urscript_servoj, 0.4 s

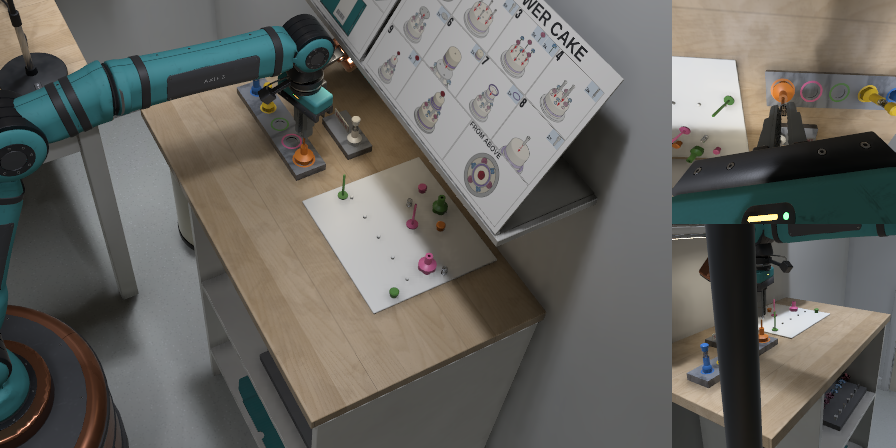R joints 1 16 80 0 84 -16, 821 -8 110, 0 0 -100, -26 96 0, 10. Camera 226 -1099 1415, 33 52 -79, 87 -48 4
servoj([0.0107, 0.2798, 1.3942, 0.0008, 1.4670, -0.2767])
rq_move(231)

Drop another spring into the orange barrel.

servoj([0.0127, 0.2792, 1.4178, 0.0033, 1.4367, -0.2791])
rq_move(255)
